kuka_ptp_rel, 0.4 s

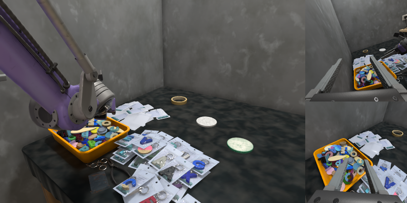R joints 22 4 141 43 36 137, 453 -279 159, 83 8 -56, 2 -99 -10, 45. L joints 3 -7 127 91 51 71, 428 12 323, 66 -75 -8, -75 -63 -21, 80. Torso joints 278. Camera -191 -403 451, 92 -6 -38, -8 -100 -4

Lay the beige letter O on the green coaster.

R: PTP_REL {A1 -6.35, A2 9.39, A3 0.77, A4 -14.83, A5 0.20, A6 17.86}
L: PTP_REL {A1 -0.03, A2 -0.10, A3 -0.04, A4 0.01, A5 -0.03, A6 -0.03}
